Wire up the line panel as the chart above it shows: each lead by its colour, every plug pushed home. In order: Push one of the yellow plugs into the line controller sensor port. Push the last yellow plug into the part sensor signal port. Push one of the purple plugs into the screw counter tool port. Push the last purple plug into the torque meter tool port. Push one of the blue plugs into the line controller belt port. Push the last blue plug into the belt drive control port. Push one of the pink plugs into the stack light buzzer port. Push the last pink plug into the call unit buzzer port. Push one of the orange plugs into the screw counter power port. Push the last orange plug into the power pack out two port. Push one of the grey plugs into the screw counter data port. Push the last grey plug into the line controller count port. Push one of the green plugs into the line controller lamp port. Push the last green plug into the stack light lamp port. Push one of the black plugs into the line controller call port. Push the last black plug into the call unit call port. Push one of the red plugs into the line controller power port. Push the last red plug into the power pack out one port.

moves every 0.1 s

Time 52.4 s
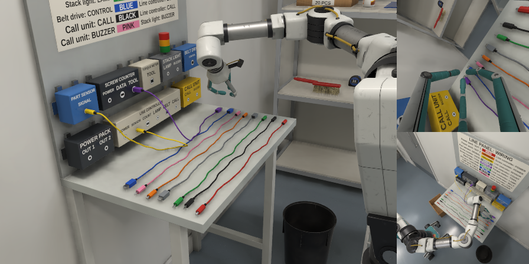C524 R526615610525567569468573440018t500485699i514507699m487508700e592548555

R465538520501509493500
R470534513501506494500
R480529505
R488524499
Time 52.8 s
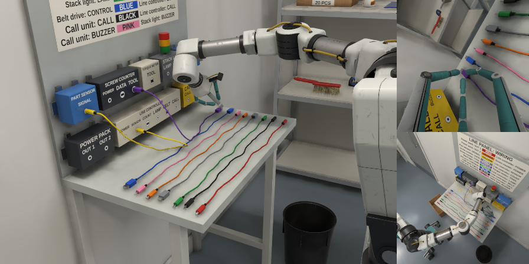C524 R516628617539565566467576444018t500485699i514507699m487508700e571557547

R495515497500500500500
hold
hold
hold
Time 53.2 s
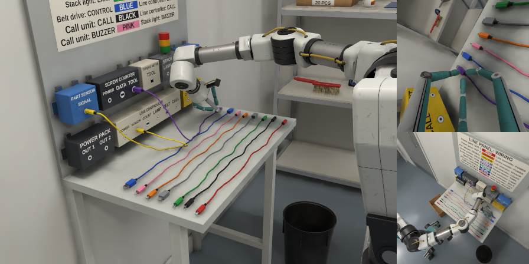C524 R514633616539564566467577445018t500485699i514507699m487508700e569559545

hold
hold
R502498503
R504499508500499500500
R505504510
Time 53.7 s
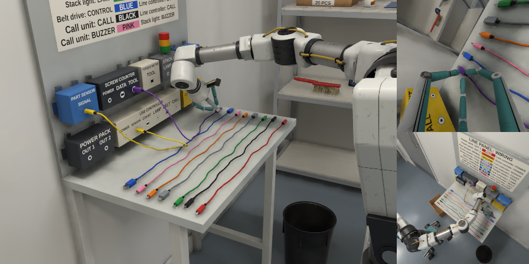C524 R514634618539564566468576444018t500485699i514507699m487508700e569560546

R505509508
R503511504
R501510501
R501506499
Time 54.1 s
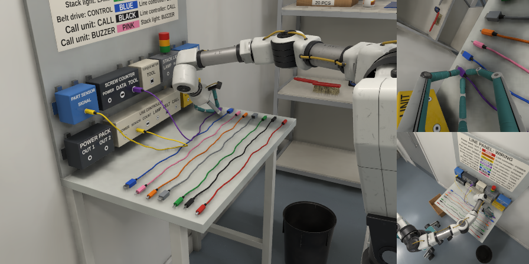C524 R515637620539564566468576444017t500485699i514507699m487507699e569562545

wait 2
R501501499i500502500
Ri500503501m500503501
Rm500504501
Rt500491500i482492493m518492493
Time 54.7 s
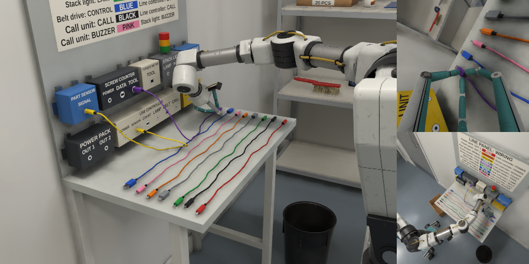C524 R515638620538564566468577444016t500484699i513505699m487505699e568562545

hold
Ri486493494m514493494
Ri488499496m512499496
Ri488500496
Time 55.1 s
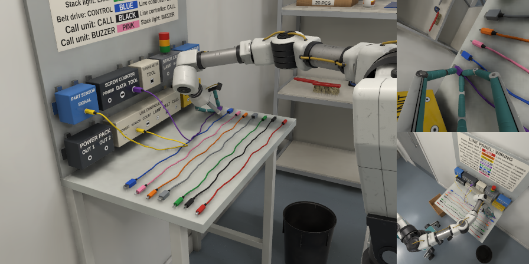C524 R515638620538564566468576444013t500476699i507501697m493501697e569562545

hold
hold
hold
hold
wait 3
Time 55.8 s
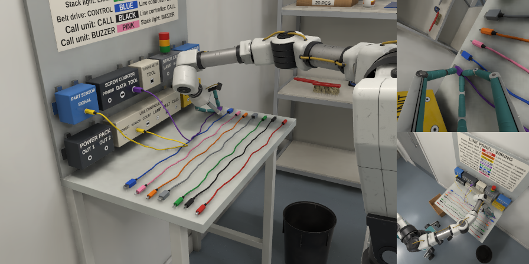C524 R515638620538565566468576444013t500476699i507501697m493501697e569562545

hold
R500497498
hold
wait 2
R501492498
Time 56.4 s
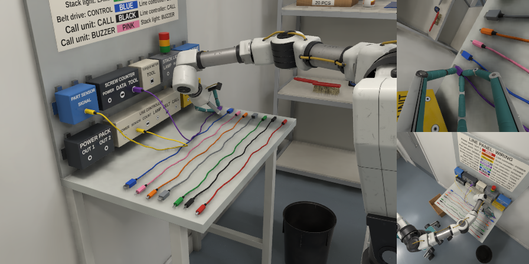C524 R515638620538565566468576444013t500476699i507501697m493501697e569562545

R501485498
R502475494500498500500
R503467489499496501500
R504459481497492502500
